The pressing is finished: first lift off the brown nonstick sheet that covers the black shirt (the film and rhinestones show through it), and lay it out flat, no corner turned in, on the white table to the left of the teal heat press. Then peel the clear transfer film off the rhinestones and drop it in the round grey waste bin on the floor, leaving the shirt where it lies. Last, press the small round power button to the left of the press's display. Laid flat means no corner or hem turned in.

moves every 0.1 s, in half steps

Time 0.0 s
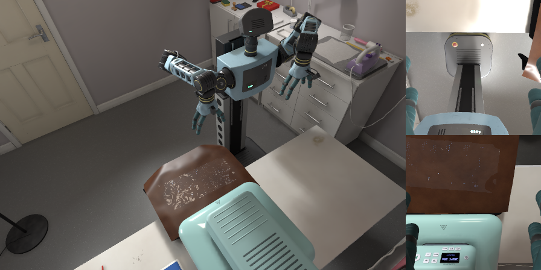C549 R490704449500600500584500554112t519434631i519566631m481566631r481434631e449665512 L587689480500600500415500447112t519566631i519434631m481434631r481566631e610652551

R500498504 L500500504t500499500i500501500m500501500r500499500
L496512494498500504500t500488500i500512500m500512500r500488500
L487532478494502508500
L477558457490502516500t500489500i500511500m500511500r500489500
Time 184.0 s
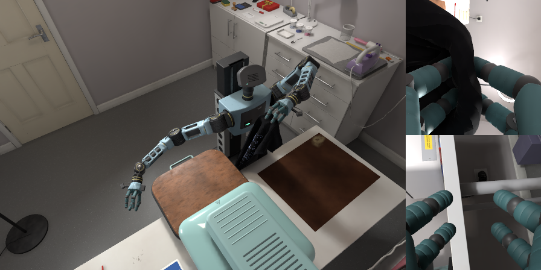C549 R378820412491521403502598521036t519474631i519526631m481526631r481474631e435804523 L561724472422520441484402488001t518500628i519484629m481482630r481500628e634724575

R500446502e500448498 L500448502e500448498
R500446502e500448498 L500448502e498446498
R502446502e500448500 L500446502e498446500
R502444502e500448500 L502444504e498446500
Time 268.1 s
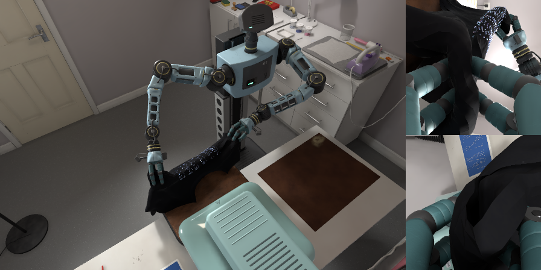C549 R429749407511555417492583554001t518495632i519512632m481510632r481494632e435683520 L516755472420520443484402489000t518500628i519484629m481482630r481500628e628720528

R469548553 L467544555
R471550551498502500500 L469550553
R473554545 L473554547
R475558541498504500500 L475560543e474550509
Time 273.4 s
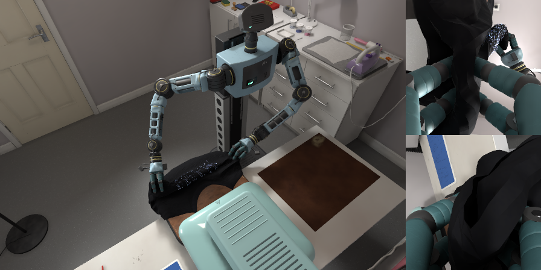C549 R422784417508553416495585553001t518495632i519512632m481510632r481494632e432713526 L518791469420519443484402489000t518500628i519484629m481482630r481500628e618743536

hold
hold
hold
hold
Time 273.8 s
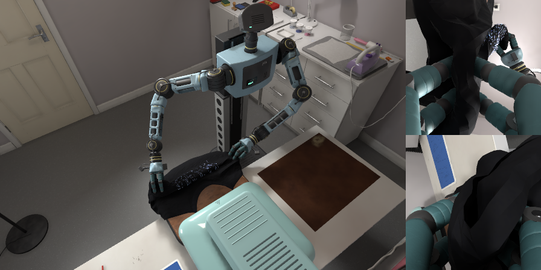C549 R422784417508553416495585553001t518495632i519512632m481510632r481494632e432713526 L518791469420519443484402489000t518500628i519484629m481482630r481500628e618743536

hold
hold
hold
hold
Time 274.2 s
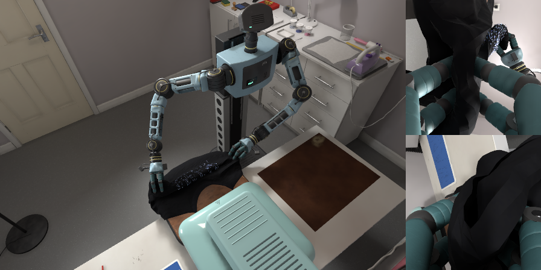C549 R422784417508553416495585553001t518495632i519512632m481510632r481494632e432713526 L518791469420519443484402489000t518500628i519484629m481482630r481500628e618743536

hold
hold
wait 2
R506498494 L506498492500498500500
R512498484 L514498480
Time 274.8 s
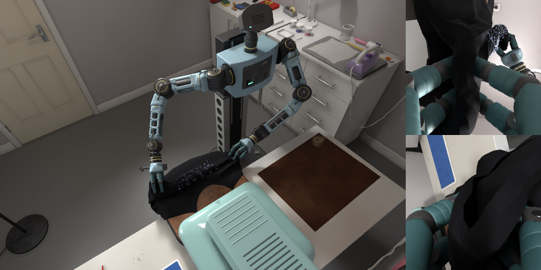C549 R422784416508553416495585553001t518495632i519512632m481510632r481494632e432713526 L518791468420519443485402489000t518500628i519484629m481482630r481500628e618743536

R519498472 L521498468500496500500
R521498464500502500500 L527498461500496500500
R525498459 L531498453500494500500
R527498457 L533498449500494500500
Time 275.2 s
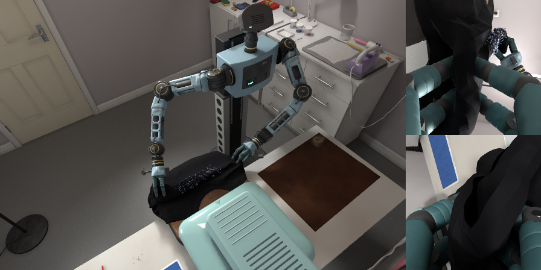C549 R426784410508553416496585553001t518495632i519512632m481510632r481494632e432713521 L522791461422519441485402489000t518500628i519484629m481482630r481500628e617740533

R531498453498502502500 L535498445500494500500
R531498453 L537498443498494500500
R531496451 L535498443498494500500
R529496453 L535498443500492500500e478494491
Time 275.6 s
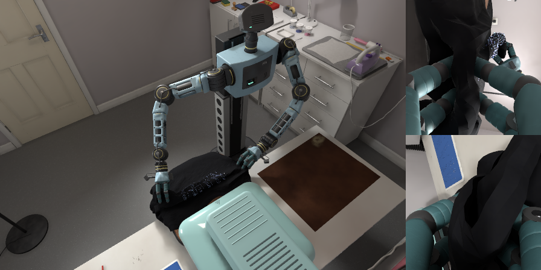C549 R431784401507553415495585553001t518495632i519512632m481510632r481494632e433714514 L528791451423518438485402489000t518500628i519484629m481482630r481500628e614736530

R529496455500502500500 L533498449e478502495
R527496461 L531498453500494500500e478504497
R523496467 L527498461500494500500
R519498472 L523498467
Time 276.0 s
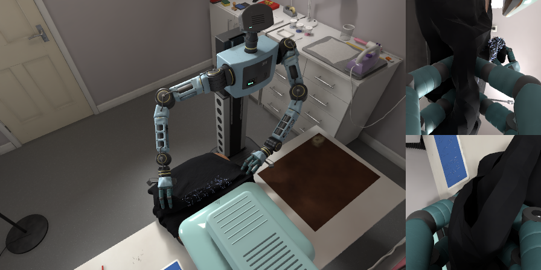C549 R435785394506553415496585553001t518495632i519512632m481510632r481494632e435714507 L533791442425519436486402488000t518500628i519484629m481482630r481500628e611736529

hold
R506496492 L508496490
hold
R502496502 L502498502
hold
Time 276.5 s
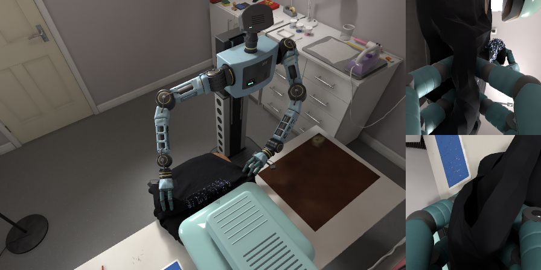C549 R436784392506553415496585553001t518495632i519512632m481510632r481494632e436714504 L535791440426519435486402487000t518500628i519484629m481482630r481500628e609735528

hold
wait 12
R504496496502500500500 L504498498500496500500
R508496490504498500500 L508498492500494500500
R512494482508498502500 L512498486500492498500
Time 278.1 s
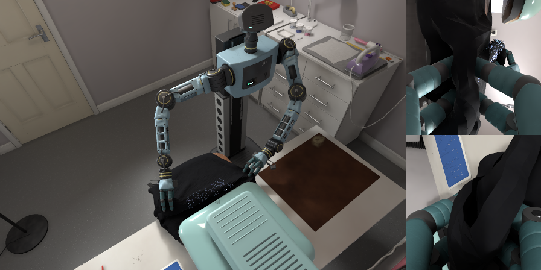C549 R437784392506554416496584554001t518495632i519512632m481510632r481494632e436714503 L535791440427519434486402487000t518500628i519484629m481482630r481500628e609736529

R512496482510498502500 L512498484498492498500
R510494484512498502500 L510496488498490500500
R510498490514498500500 L508496492500492500500
R506502496516498502500 L504498498500494500500
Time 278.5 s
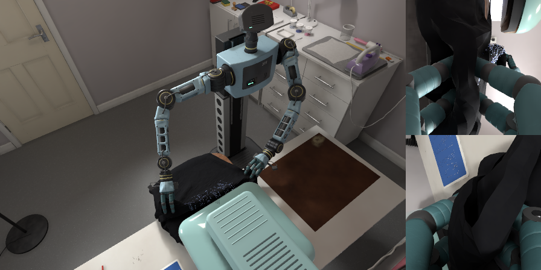C549 R438784389507559420494580559001t518495632i519512632m481510632r481494632e438707496 L537791437430519431486402487000t518500628i519484629m481482630r481500628e608737529

R508514500518498500500
R510522502518498500500 L500498504
R508524504516498500500 L500498506
R506518506
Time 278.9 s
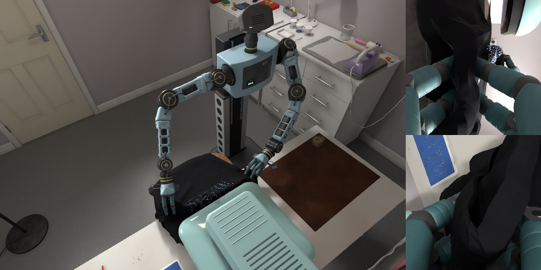C549 R439786388508566426493575566001t518495632i519512632m481510632r481494632e442702489 L537791437431519430486402487000t518500628i519484629m481482630r481500628e609737529

R502510506506498502500
hold
hold
R502502502500500500500
